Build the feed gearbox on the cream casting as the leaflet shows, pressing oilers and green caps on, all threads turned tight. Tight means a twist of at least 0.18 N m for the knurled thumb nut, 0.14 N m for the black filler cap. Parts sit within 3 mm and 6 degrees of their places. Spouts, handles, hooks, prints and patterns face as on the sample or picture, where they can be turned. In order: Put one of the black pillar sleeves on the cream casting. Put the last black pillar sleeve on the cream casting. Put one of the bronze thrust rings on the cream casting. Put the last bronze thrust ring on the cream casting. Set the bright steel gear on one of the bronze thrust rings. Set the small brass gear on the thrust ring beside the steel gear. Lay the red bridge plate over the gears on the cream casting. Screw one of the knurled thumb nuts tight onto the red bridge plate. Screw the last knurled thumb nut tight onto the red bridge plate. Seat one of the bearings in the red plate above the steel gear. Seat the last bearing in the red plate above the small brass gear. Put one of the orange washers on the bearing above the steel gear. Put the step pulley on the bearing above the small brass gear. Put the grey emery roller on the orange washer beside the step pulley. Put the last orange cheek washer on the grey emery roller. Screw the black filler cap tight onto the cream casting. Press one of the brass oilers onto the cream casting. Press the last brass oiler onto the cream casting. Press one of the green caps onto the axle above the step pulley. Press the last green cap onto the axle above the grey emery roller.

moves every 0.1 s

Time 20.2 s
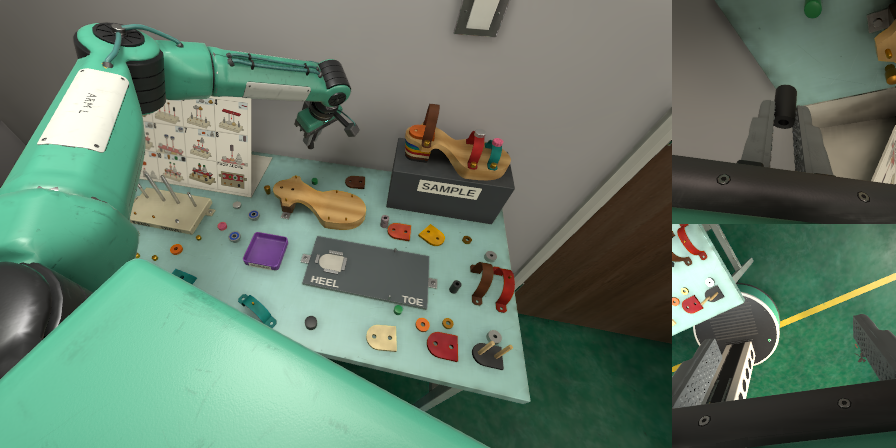C552 R642544279501600499589499454110e646519192 L479636424471591531429501430016e420557359 E527552

L451487479500484500500
L450495478500483500500
L449498477499483500500
L450499477499483500500
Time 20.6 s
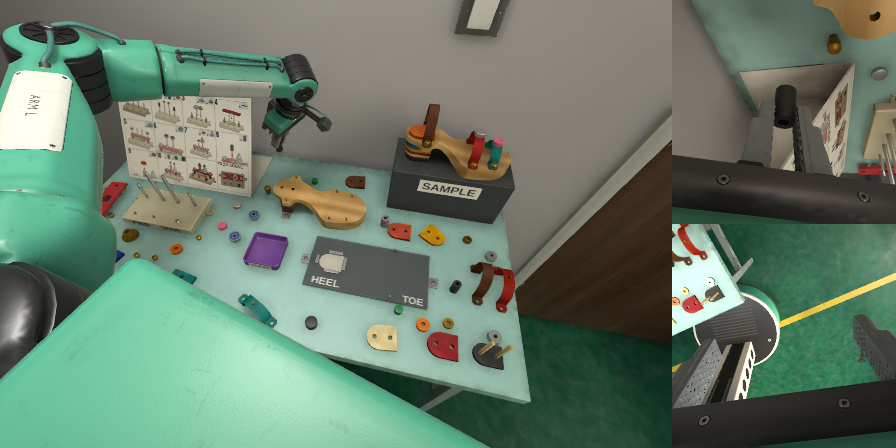C552 R642543280501600499589499454110e647518192 L458633415464591523448501415016e403555352 E527552

L450499477500483500500e466499482
L450499477500483500500
L450499477499483501500
L451499477499483501500
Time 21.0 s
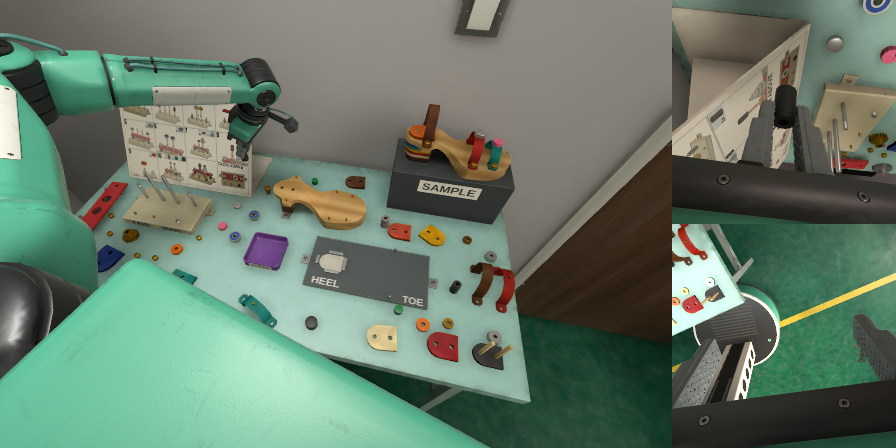C552 R642544280501600499589499454110e647519193 L437633405460591513471501404016e388556343 E527552

L451498477500483500500
L451499477500484500500
L451502477500484500500
L452505477500484500500
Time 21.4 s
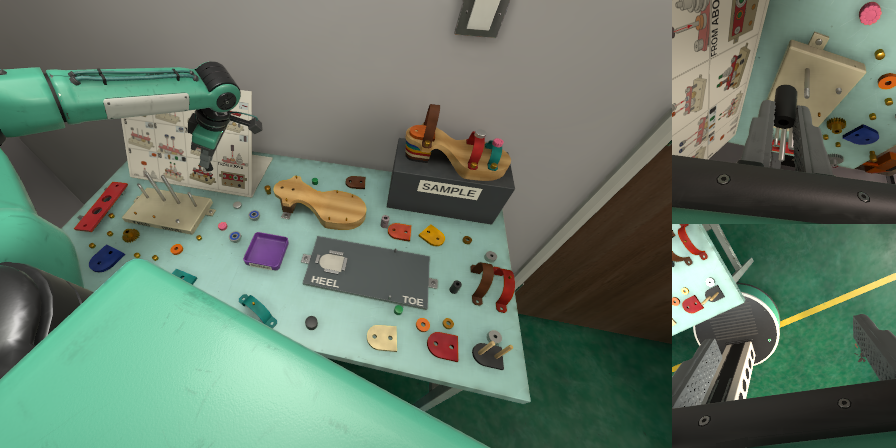C552 R642544280501600499589499454110e647519193 L416633396458591502496501400016e374559331 E527552

L459511480500486500500
L468517484500489500500
L481520491500493501500
L493518497
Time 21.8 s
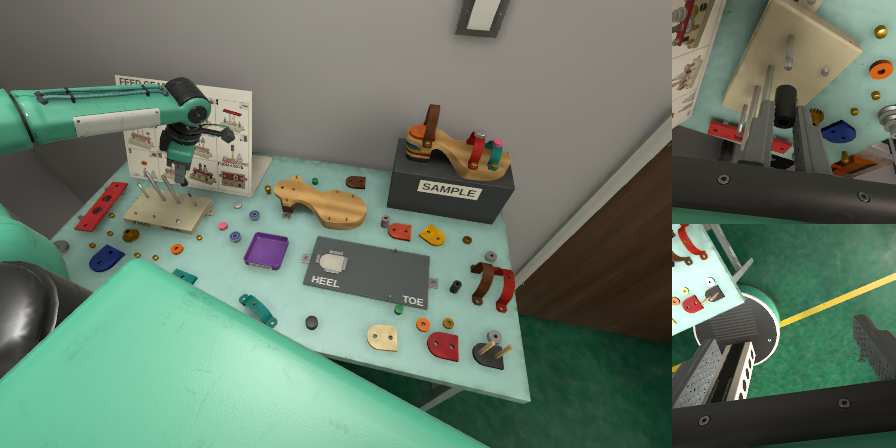C552 R643544280501600499589499454110e647519193 L402640389458591495513501401016e367561324 E527552

L500510499
hold
hold
hold
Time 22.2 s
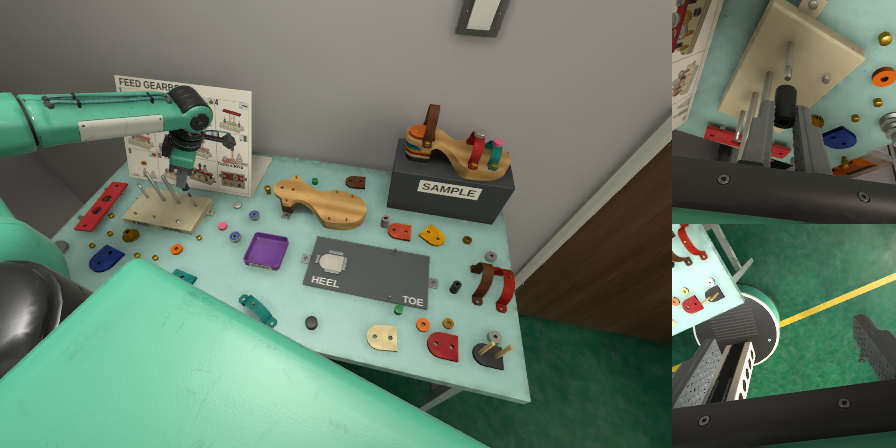C552 R643544280501600499589499454110e647519193 L401643389458590495513501401016e368561324 E527552

hold
hold
L501499499
L501499499
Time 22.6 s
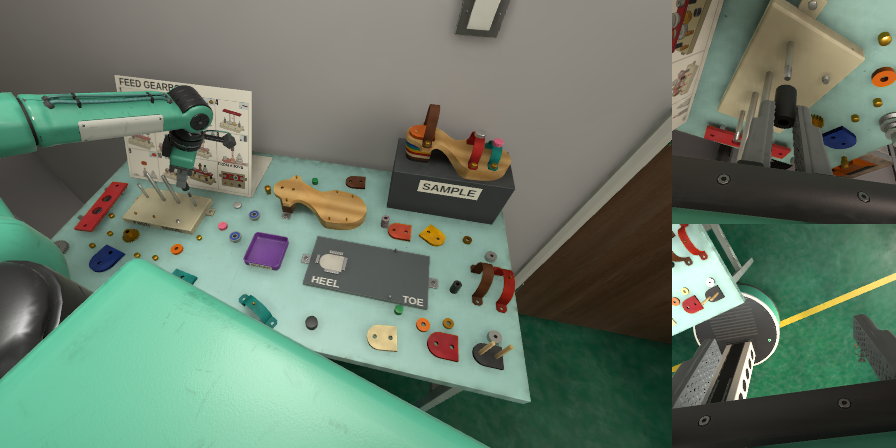C552 R643544280501600499589499454110e647519193 L402643389458591495513501401016e368561324 E527552

L501499499
hold
hold
L500505499499500500500
L500510500
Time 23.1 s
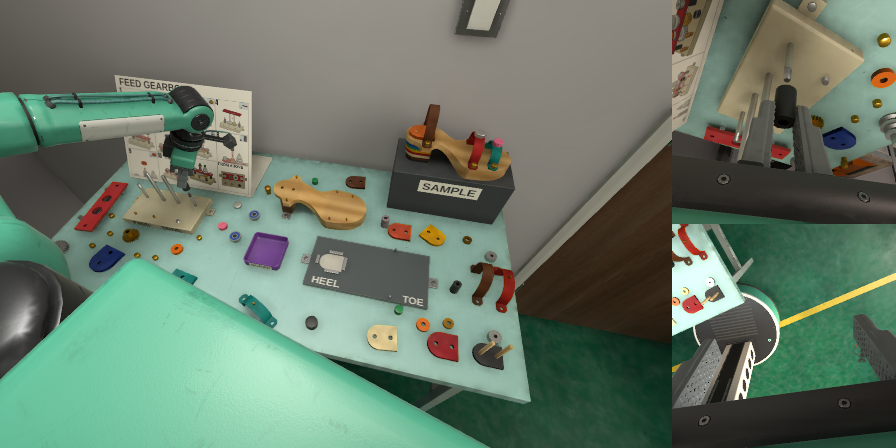C552 R643544280501600499589499454110e647519193 L402643389458591495513501401016e368561325 E527552

L499510500
Re499499502 L499507499e503498504
L500507499
L501509499
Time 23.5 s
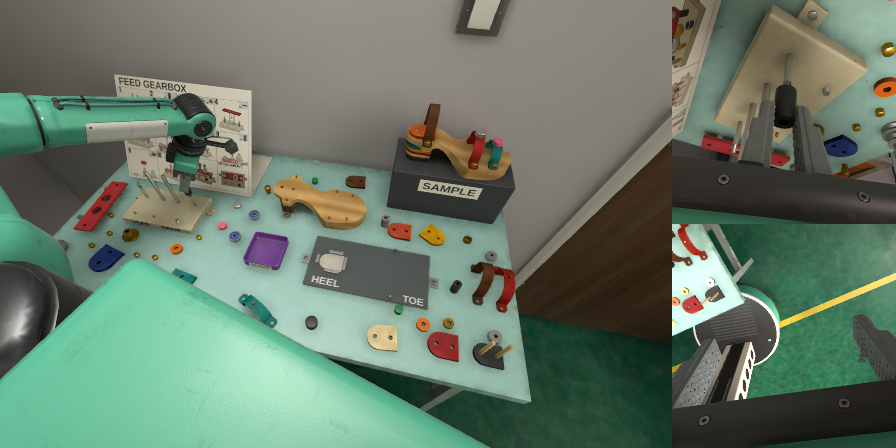C552 R643543280501600499589499454110e647518193 L402647390458590494513500401016e369561327 E527552

L500518499
L500523500
L499527499
L498533499
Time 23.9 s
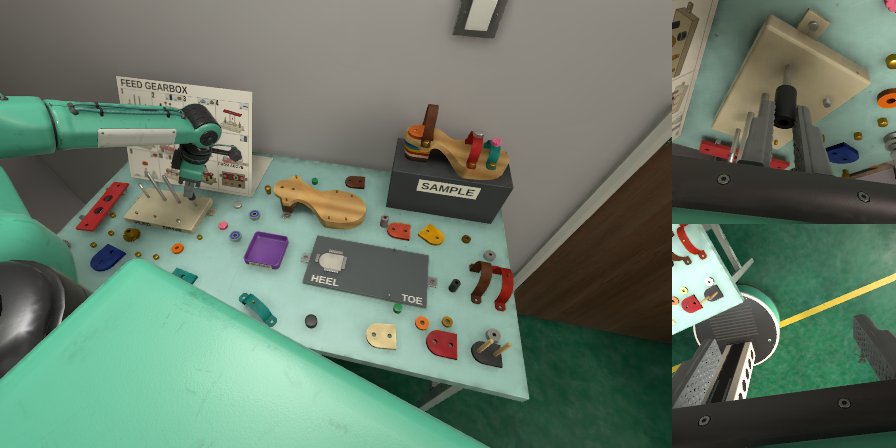C552 R643544280501600499589499454110e646518194 L401655391456590495513501401016e372563331 E527552

L500519500
L500507499
L500502499
hold
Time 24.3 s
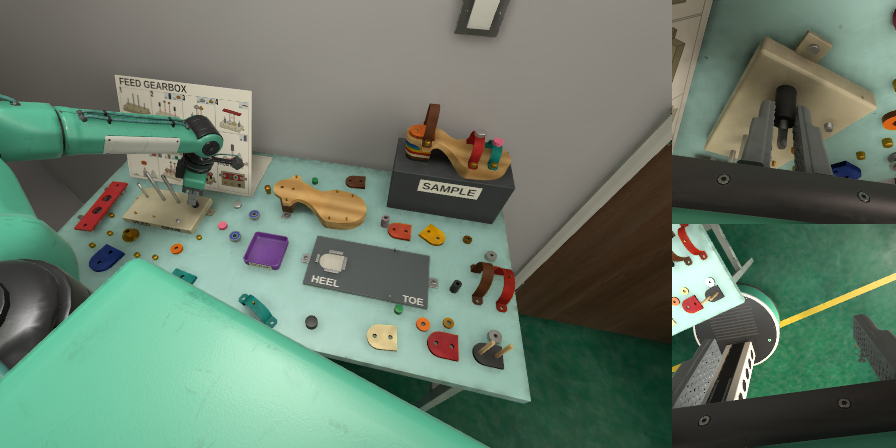C552 R643543280501600499589499454110e647518193 L402660390458590495513500401016e373563331 E527552

hold
L500502500500500499500
L500502499500500499512
hold
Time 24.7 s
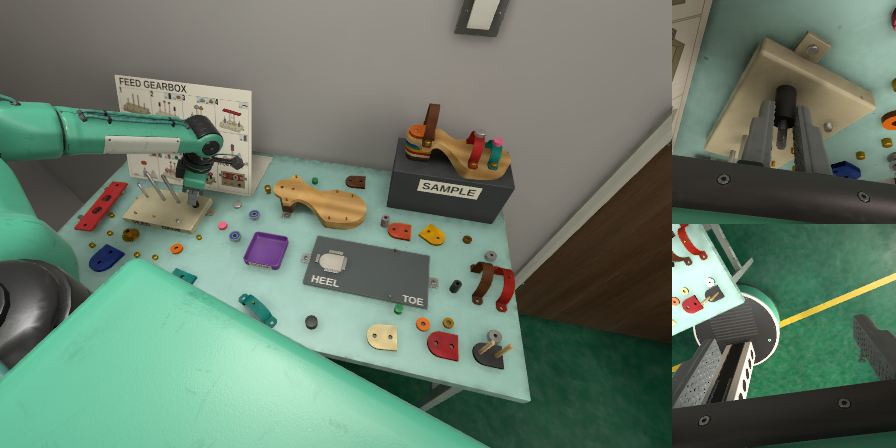C552 R643543280501600499589499454110e647518193 L402660390458590494513500401020e373563331 E527552

hold
hold
L500496499
L503485498
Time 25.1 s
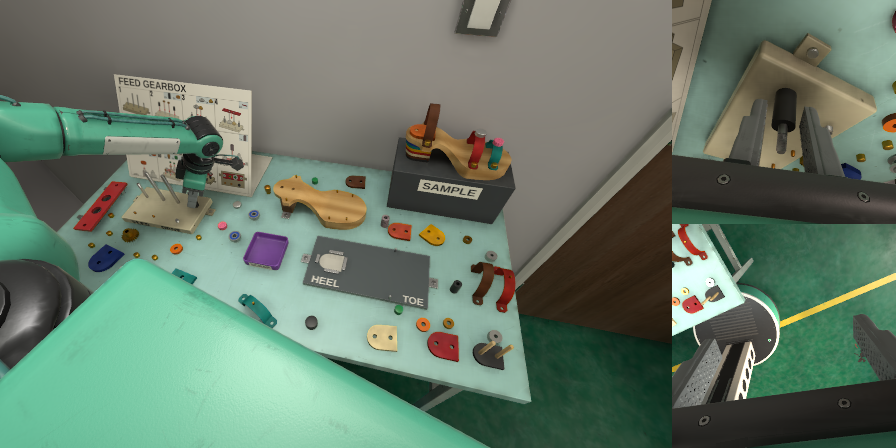C552 R643543280501600499589499454110e647518193 L402660389458591494513499401028e373563330 E527552

L508475496500498500517
L524478490500494500500
L541486483500490500500e513495515
L551493480500488500500e520496520
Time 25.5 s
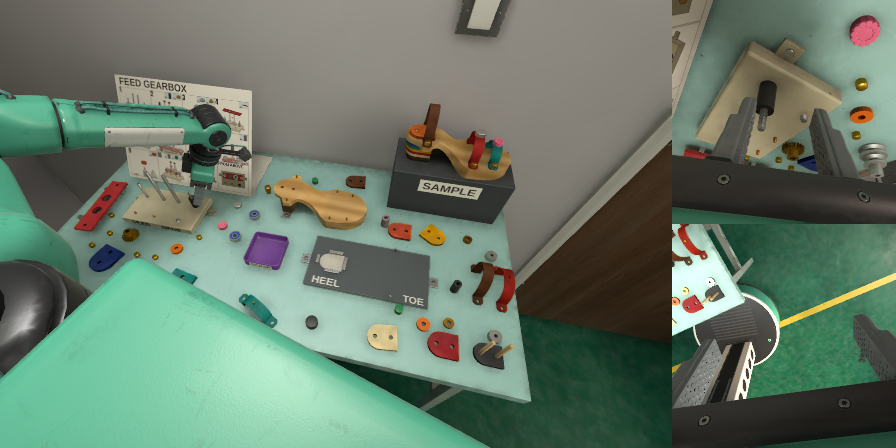C552 R643543280501600499589499454110e647518193 L409653387459591492519500402045e374562332 E527552

L552496480500487500500e523498522
L550498480500487500500
L551498480500487500500
L551499479500488500500
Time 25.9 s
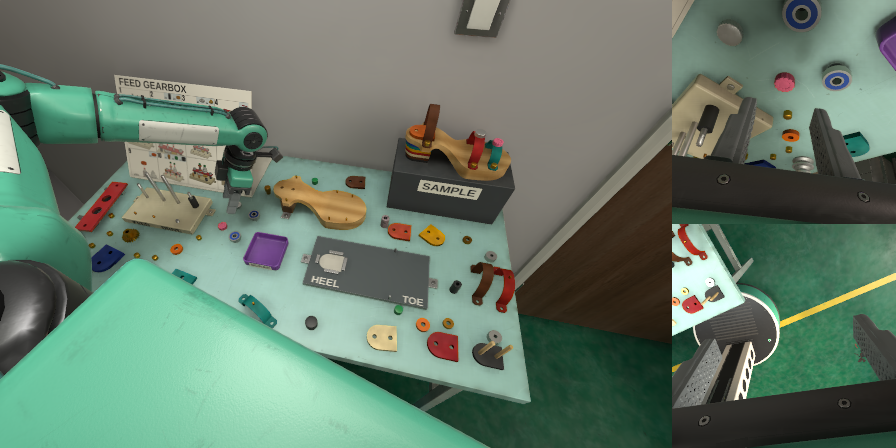C552 R642544280501600499589499454110e647518193 L434651377461591484539500408045e384562340 E527552

L550499480500488499500e529501521
L550499479500488499500
L551499480500487500500
L551499480499487500500
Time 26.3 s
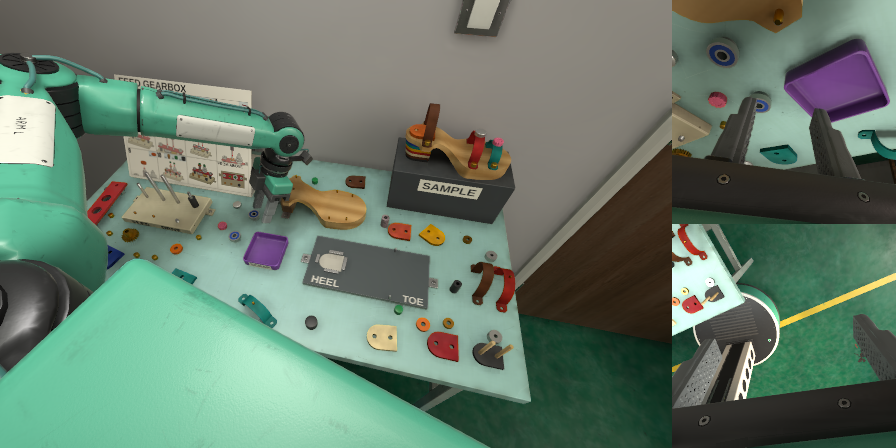C552 R642543280501600499589499454110e647518193 L456651368464591477556501417045e396563349 E527552

L551499480499488499500e534505517
L551499480500488499500e536504516
L551499480500487499500e538504515
L550499480500487500500
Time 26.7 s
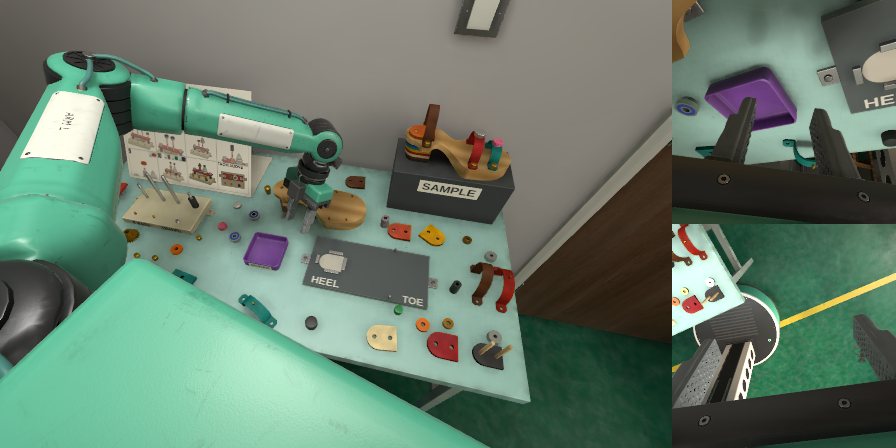C552 R642544280501600499589499454110e647518192 L478651360470591470570500429045e411565356 E527552

L550499480500488500500
L551499480500488499500
L550499481500488499500e538506508
L551499481500488499500e541504507
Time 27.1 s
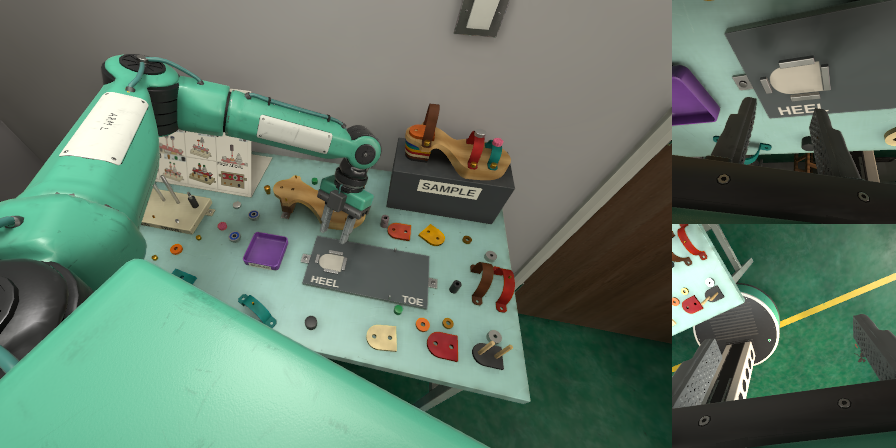C552 R642543280501600499589499454110e646518192 L501651351475590465582500443045e427568360 E527552

L551499481500487499500
L550499480500487499500
L550499480500488500500
L550499481500488500500e542505500
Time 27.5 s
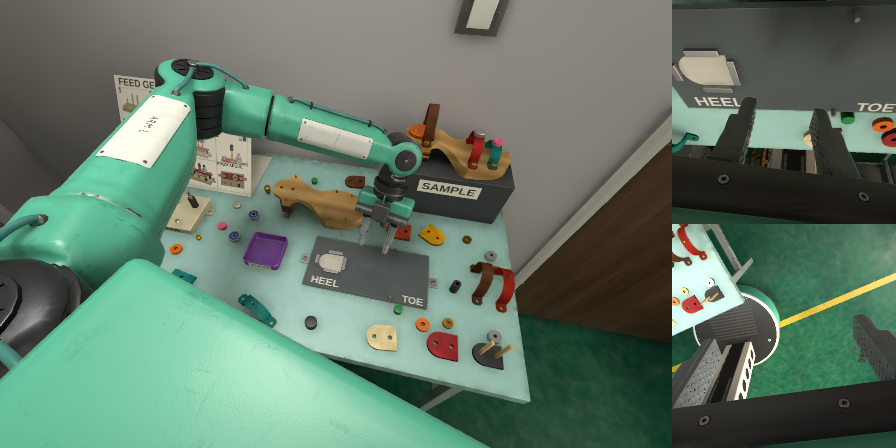C552 R642543280501600499589499454110e646518192 L520651344482591462590500457045e444571361 E527552

L550499481500488499500
L551498481501488499500
L550499481501488499500
L550500481500487499500e540506492
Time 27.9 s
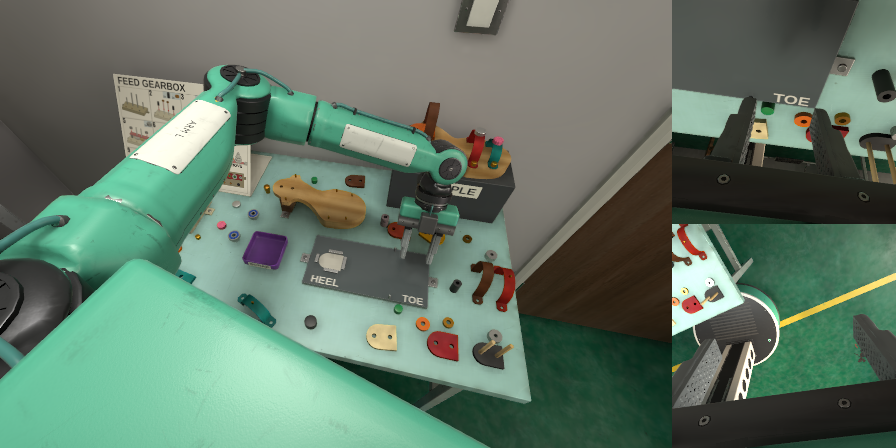C552 R642543279501600499589499454110e646518193 L545650335490591459597500476045e461572360 E527552

L549501482500487499500
L545504483500489499500
L538508485500491500500
L523513491500494499500
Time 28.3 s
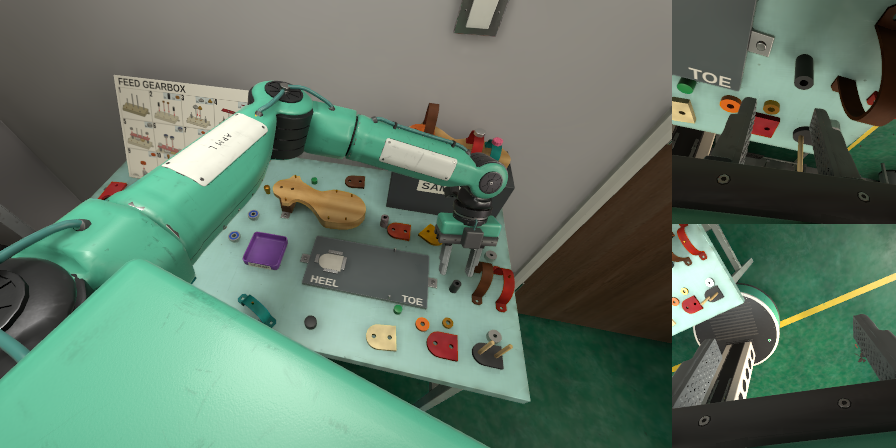C552 R642543280501600499589499454110e646518193 L565652328496591458600501493045e477577355 E527552

L508515497
L500510500
hold
hold
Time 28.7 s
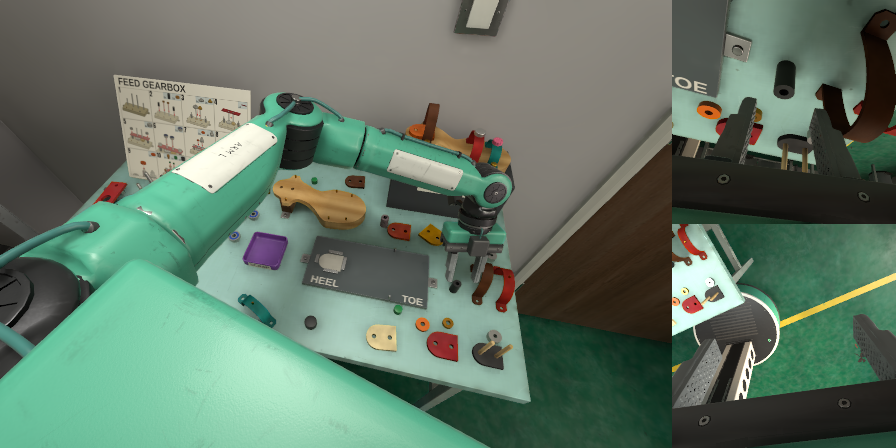C552 R642543280501600499589499454110e646518193 L568657327498591458600500495045e479580354 E527552

hold
hold
hold
L497499500
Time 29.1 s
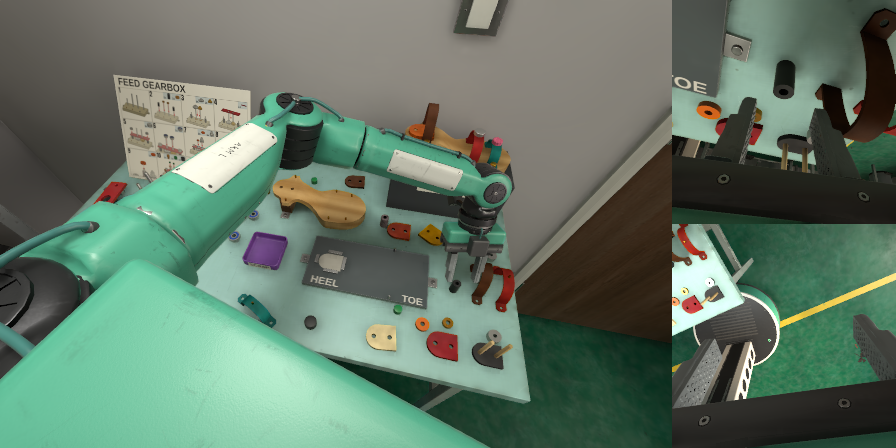C552 R642543280501600499589499454110e646518193 L568657327498591458600500495045e479580354 E527552

hold
hold
hold
L498508499500500500485e504502498
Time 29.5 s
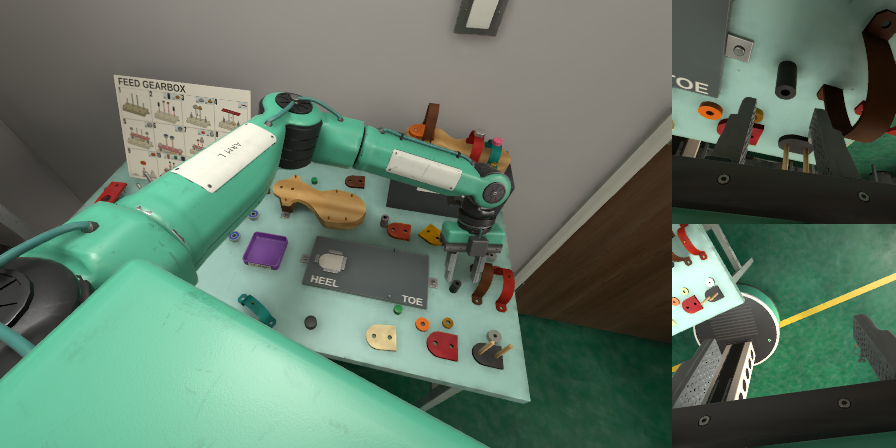C552 R642543280501600499589499454110e646518193 L568657327498591458600500495045e479580354 E527552

L497517498
L498518498
L499515499
L499508500
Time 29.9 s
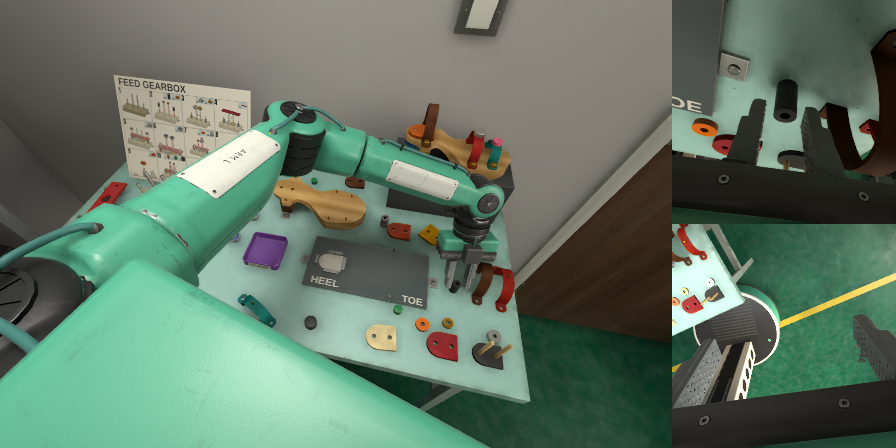C552 R642543280501600499589499454110e646518193 L567664326498591458600500495030e480583353 E527552

hold
hold
L498499499500500500470
hold
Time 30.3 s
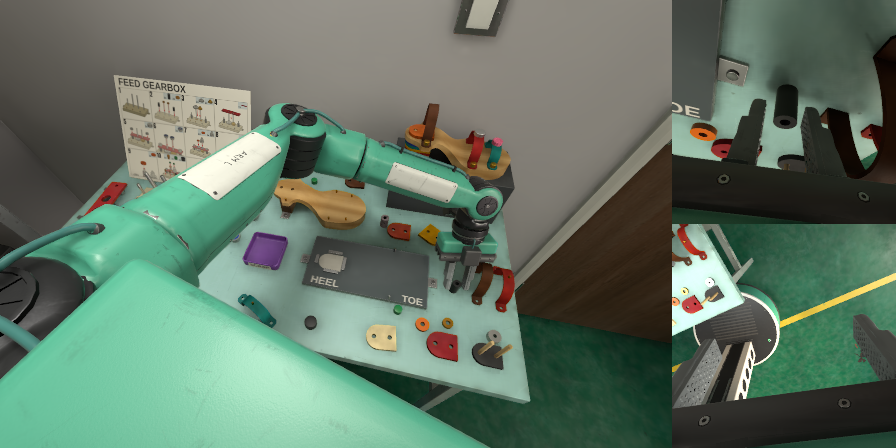C552 R642543280501600499589499454110e646518193 L567665326498591458600500495020e480584353 E527552

L499499500
L499499500
hold
hold
hold
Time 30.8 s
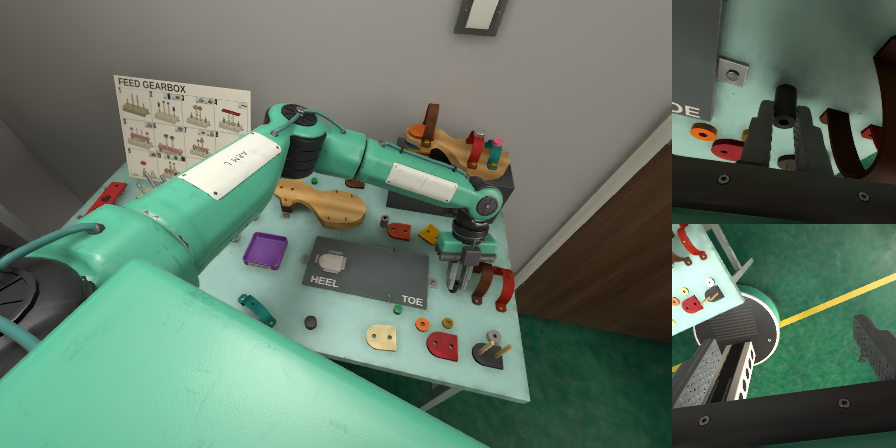C552 R642543280501600499589499454110e646518193 L567665326498590457600500495017e480584353 E527552

L494486501
L487475504
L472473509
L458478513500501500500e463483514
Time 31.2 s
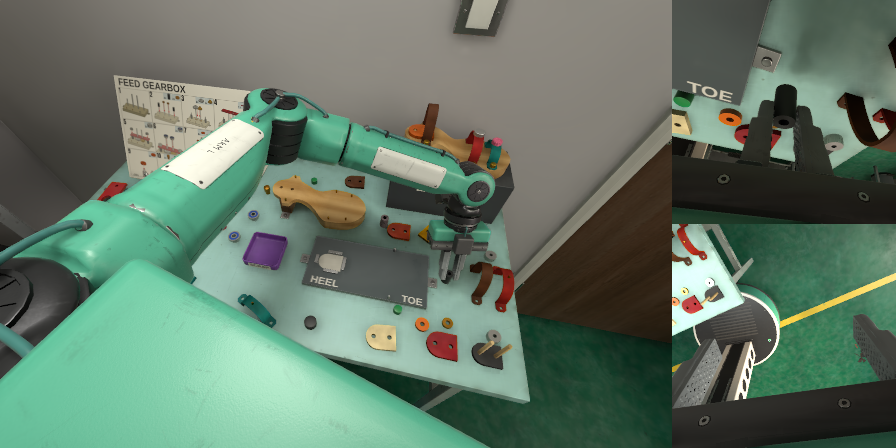C552 R642544280501600499589499454110e646518193 L559656329498591458600500495017e473579356 E527552

L451483516e457484513
L449487517500502501500e456487510
L449491516e456491507
L449492516e453493504
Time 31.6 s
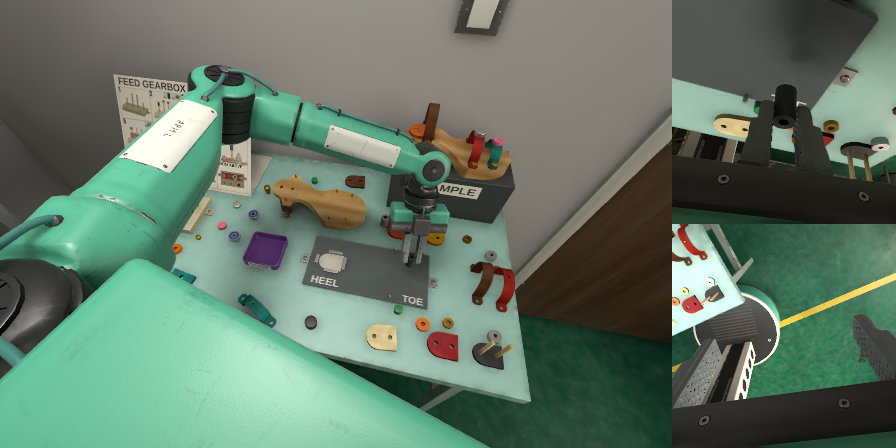C552 R642543280501600499589499454110e646518193 L538651337497591458600500493017e453572361 E527552

L448492517500502500500e453492502
L449492517e454493499
L449492517e456492497
L449493516499501501500
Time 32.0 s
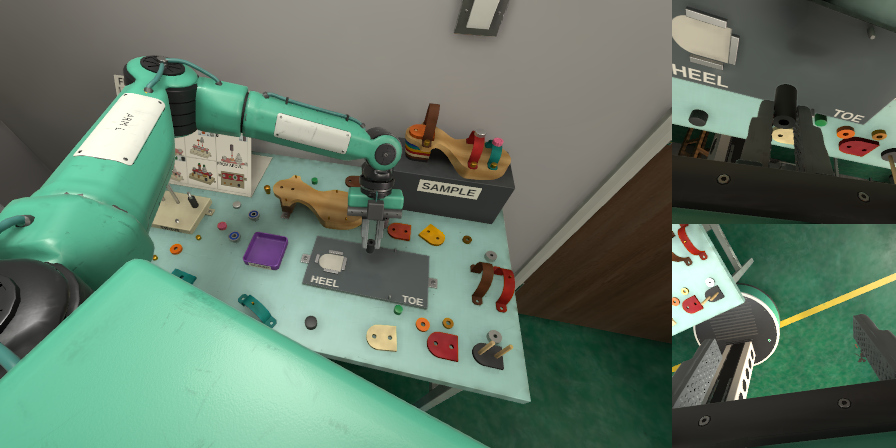C552 R642543280501600499589499454110e646518192 L519648343497591459600500492017e432569361 E527552

L449493516499502501500
L449492517500502500500
L449492517e459493488
L449492516500501500500e463492487
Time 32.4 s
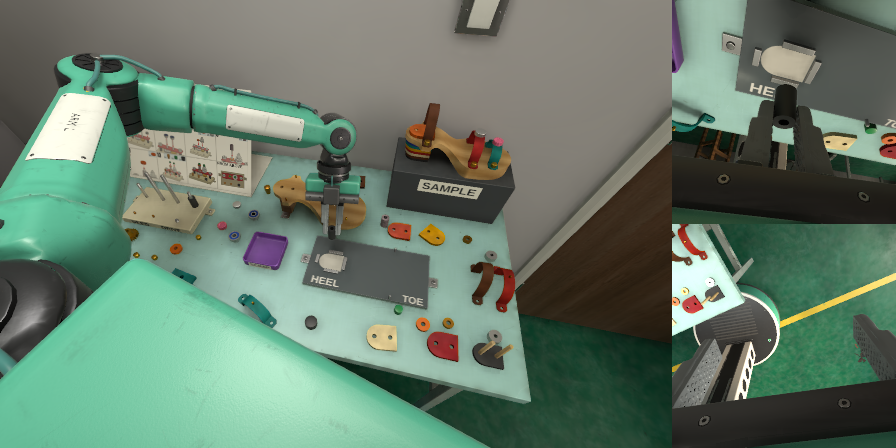C552 R642543280501600499589499454110e646518192 L494645352496591458599500489017e412566356 E527552

L449492516e463492485
L449493516500502501500
L450492517
L450492517
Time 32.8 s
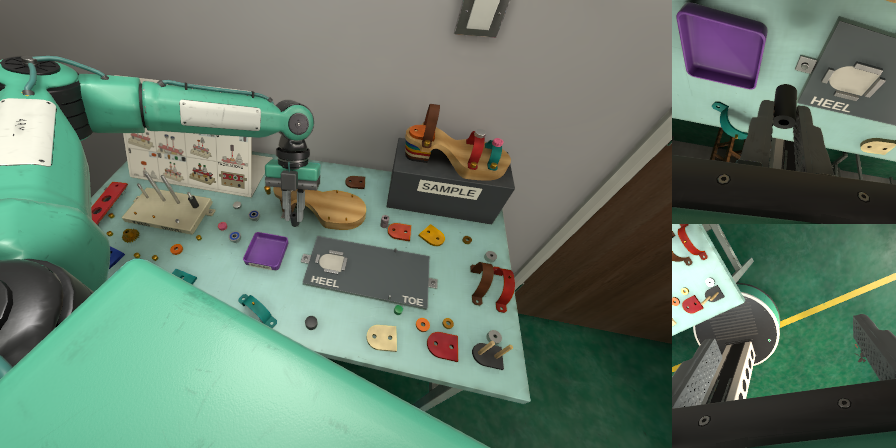C552 R642544280501600499589499454110e647518192 L473642360495591458599500487017e395564348 E527552

L449492516500501500500
L449493516500502500500e473494482
L450493516
L451492517500501501500
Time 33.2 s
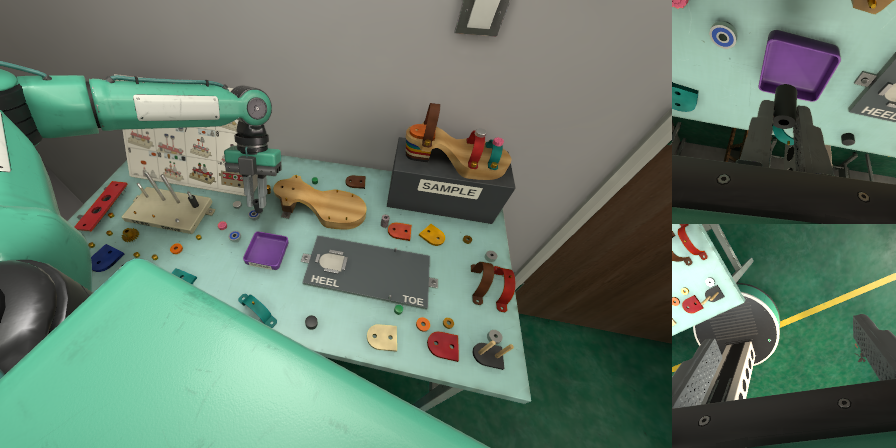C552 R643543280501600499589499454110e647518193 L451639367494591458599500486017e382561339 E527552

L450492517500502501500
L449492517
L449492516500501500500
L450492515500501500500
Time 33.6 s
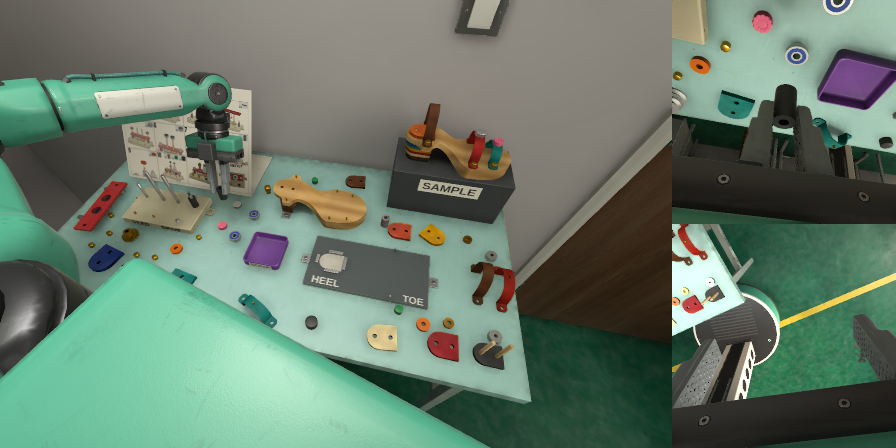C552 R643543280501600499589499454110e647518193 L429636375493590458599500484017e373561331 E527552

L451492516501502501500
L451492516e490497490
L450492516500501500500e492497492
L450492516500501500500e495499494
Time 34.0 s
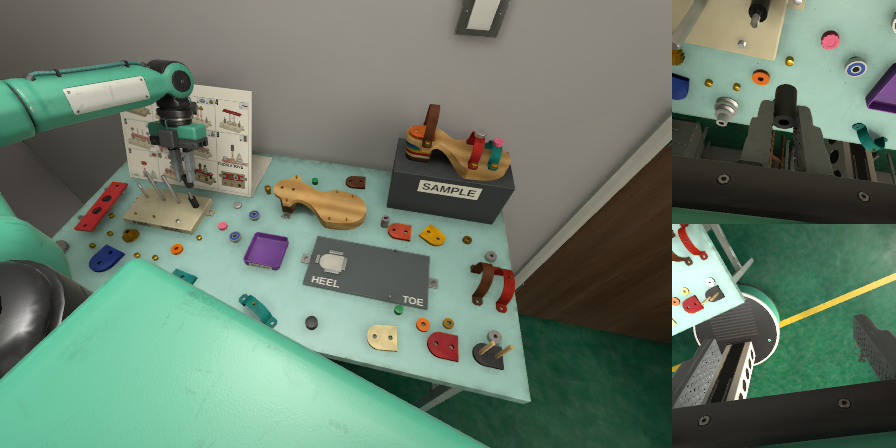C552 R643544280501600499589499454110e647518193 L407633382493590458598500482017e368561325 E527552

L450492516500502501500e497500496
L451492516e498499499
L450493516e501499501
L450494516500501500500e503499504
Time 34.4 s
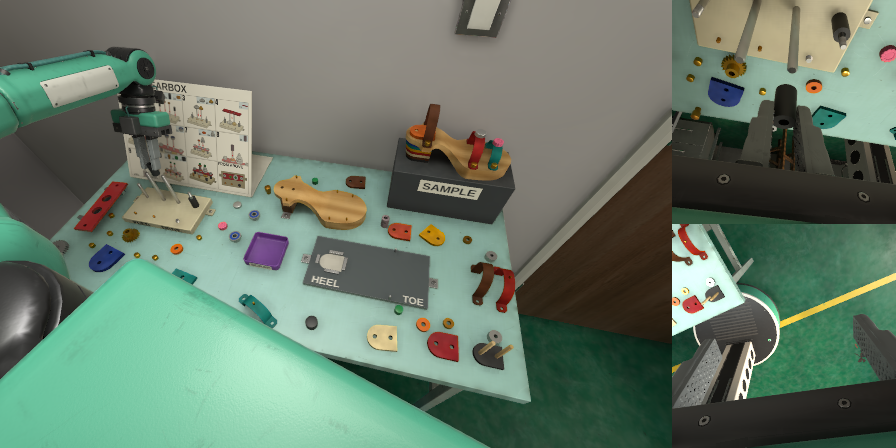C552 R643543280501600499589499454110e647518193 L385630390492590458598500481017e367561324 E527552

L451499516501502500500e506500508
L453506516501502501500
L462517513
L474525509
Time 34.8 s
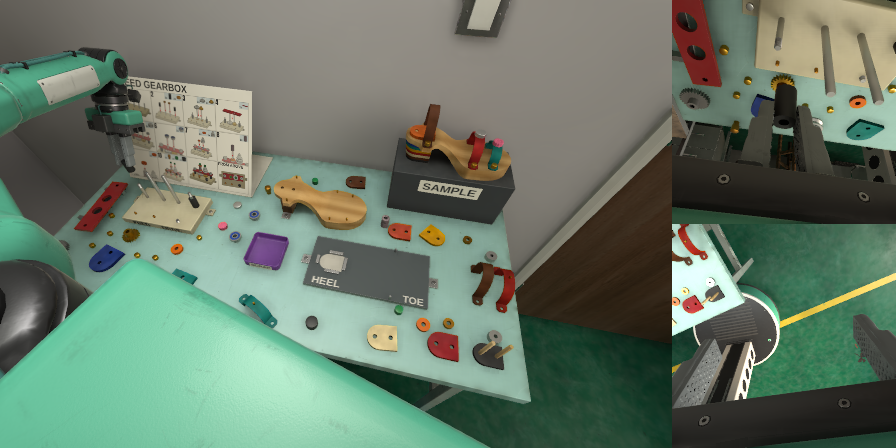C552 R643544280501600499589499454110e647518193 L367635396492590458598499479017e371562328 E527552

L486526504501501501500
L496520501
L501510499
L501502498500500500500
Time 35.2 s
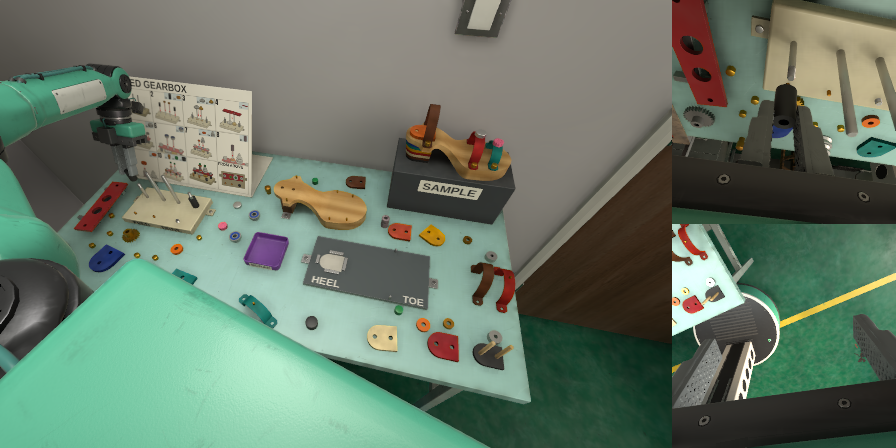C552 R643543280501600499589499454110e647518192 L365643397491591459598500478017e373564330 E527552

hold
hold
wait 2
L501498499
L502498498
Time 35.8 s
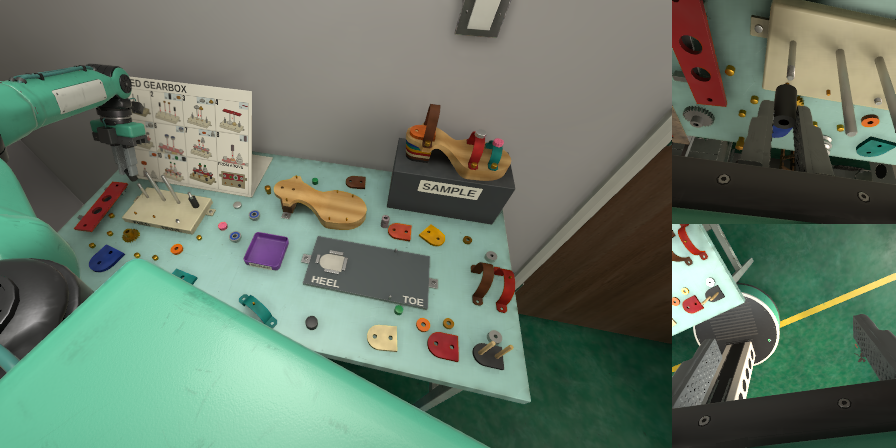C552 R643543280501600499589499454110e647518193 L365643397491590458598500478017e373564330 E527552

L502498498
hold
hold
L501505499
L501510499
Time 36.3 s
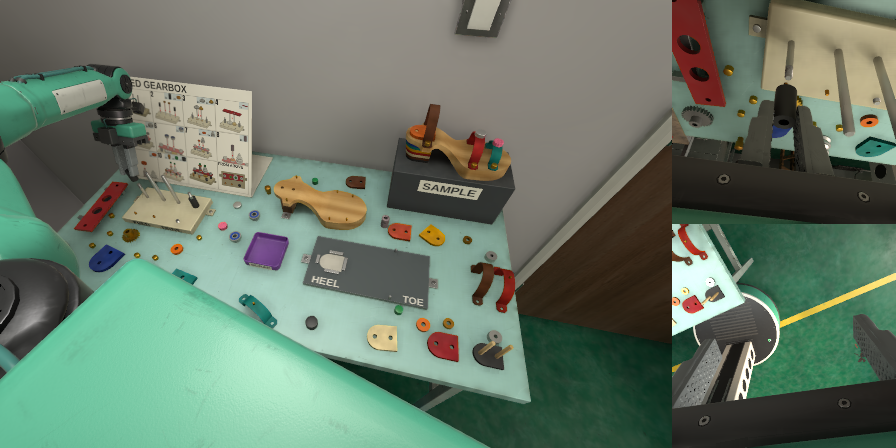C552 R643544280501600499589499454110e647518193 L366644397491590458598500478017e373565331 E527552

L501510499
L501507499
L500507499
L500509498
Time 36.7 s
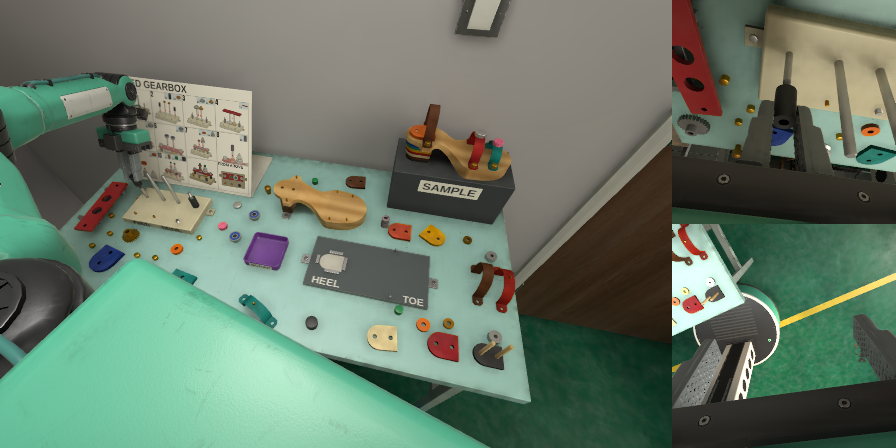C552 R643544280501600499589499454110e647518193 L366648397491590458598500478017e375566332 E527552

L500516499
L500522499
L500522499e510508509
L500517499e509505508
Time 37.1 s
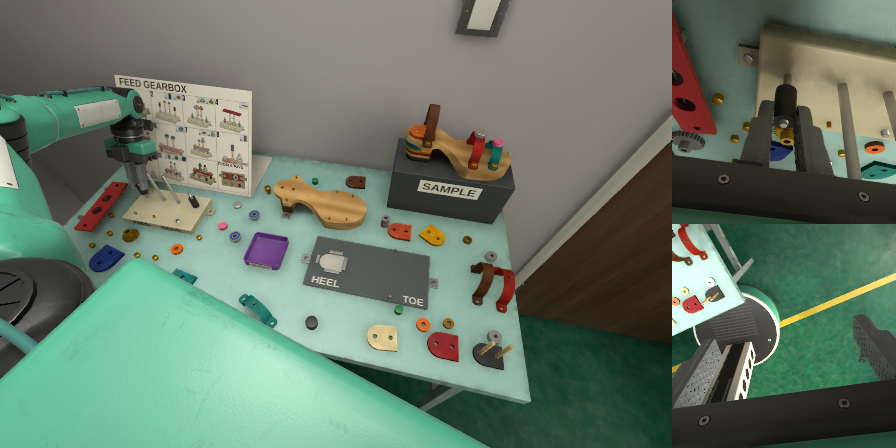C552 R643543280501600499589499454110e647518193 L366657397491590458598500478017e377569334 E527552

L501510499
L501507499
L500503499
hold
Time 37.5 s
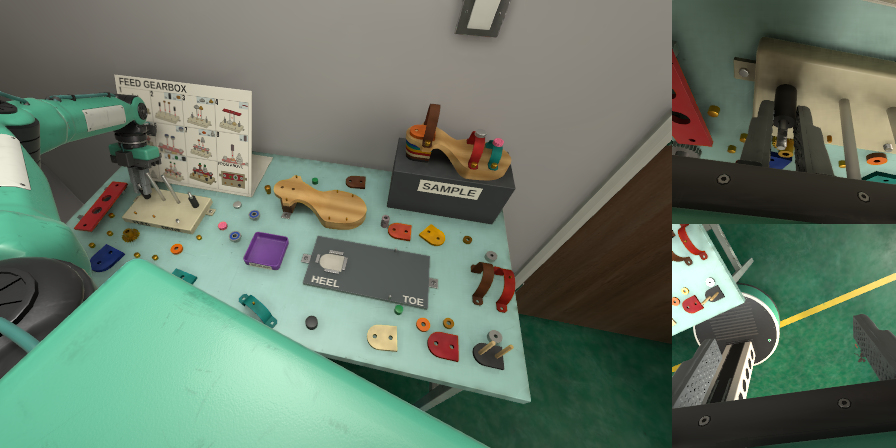C552 R643543280501600499589499454110e647518193 L366660397491590458598500478017e379570336 E527552

hold
hold
L500500499500500500511
hold
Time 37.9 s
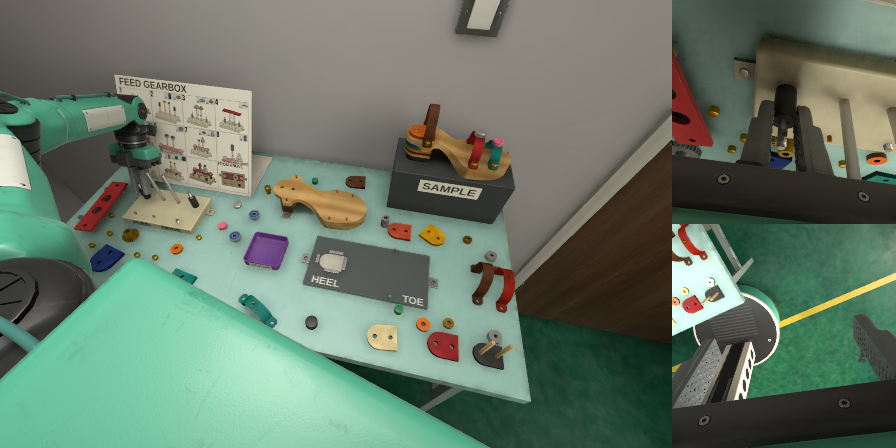C552 R643543280501600499589499454110e647518193 L366660397491590458598500478027e379570336 E527552

hold
L500499498
L500496498
L500483498
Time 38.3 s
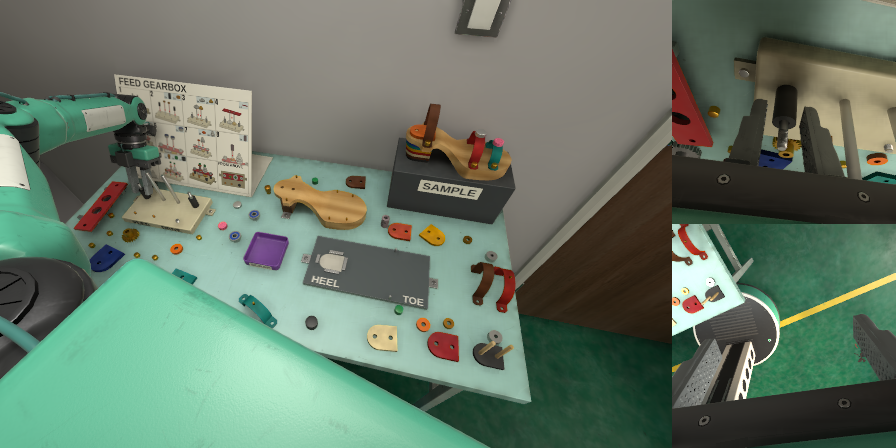C552 R643543280501600499589499454110e647518193 L366660397491590458598500478028e379570335 E527552

L501469498
L502456498
L505449497
L514448493
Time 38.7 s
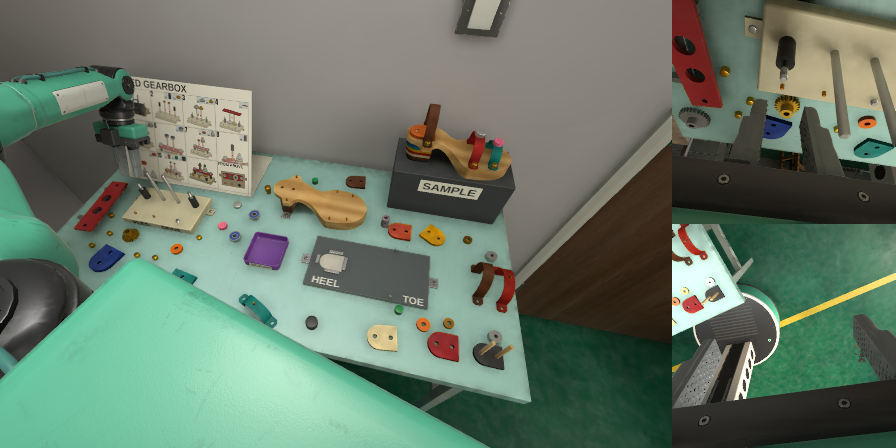C552 R643543280501600499589499454110e647518193 L367641396491591459598500478028e373564330 E527552

L524455488500501500520
L535467483
L543479479499501500500
L547491476
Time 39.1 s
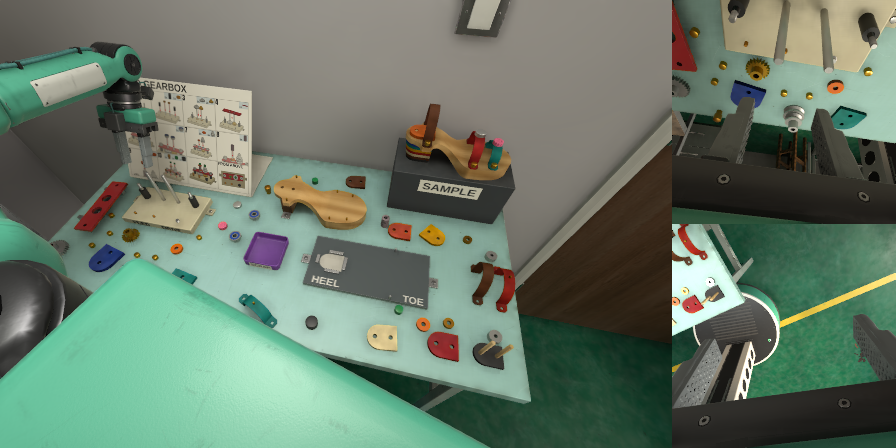C552 R643543280501600499589499454110e647518193 L383628389490591459597501476048e366561323 E527552

L550500476499501500500
L551505476499501500500e500498502
L550507476499501499500e502498504
L550507475499501499500e504500506
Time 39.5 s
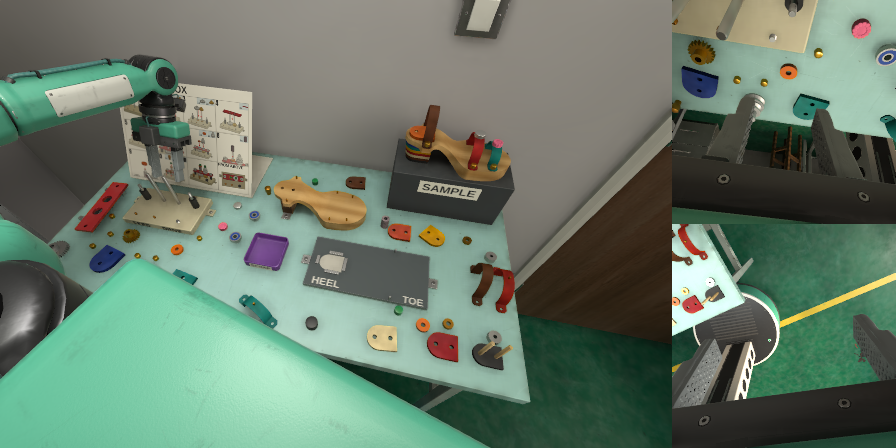C552 R643544280501600499589499454110e647518193 L404631379489590459597501475048e365561321 E527552

L549507475499501500500e506501509
L550507476499501500500e509500512
L550507476499501499500e511500515
L549506476499501499500e513500516
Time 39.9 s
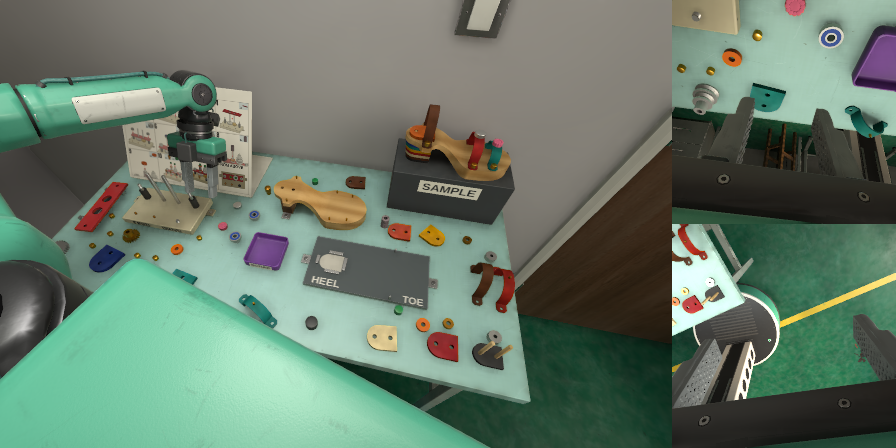C552 R643544280501600499589499454110e647518193 L425634369487590458596501473048e368561325 E527552

L550506476499501499500e515501519
L550506476499501500500e519501521
L548506477500501500500e521500522
L549506476500501499500e524500523
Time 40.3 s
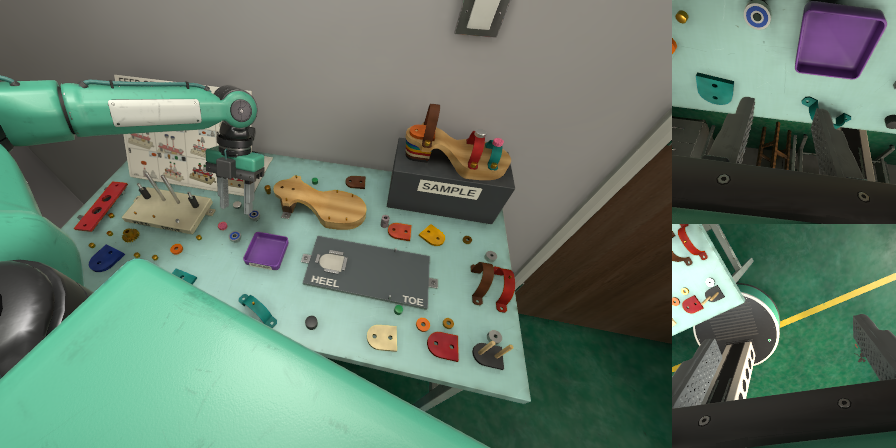C552 R643543280501600499589499454110e647518193 L446636359486590458596501471048e376561333 E527552

L549506476499501499500e527502524
L548506477499501500500e530502525
L548506477499501500500
L549506476500501499500
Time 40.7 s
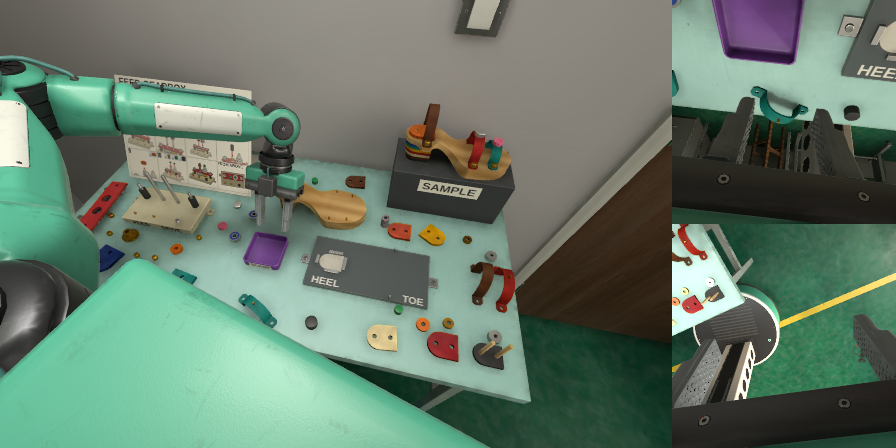C552 R642543280501600499589499454110e647518193 L467639349485589457595501469048e388562344 E527552

L548506476500501499500
L547506477500501500500e542504523
L548506477500501500500
L548506477499501499500
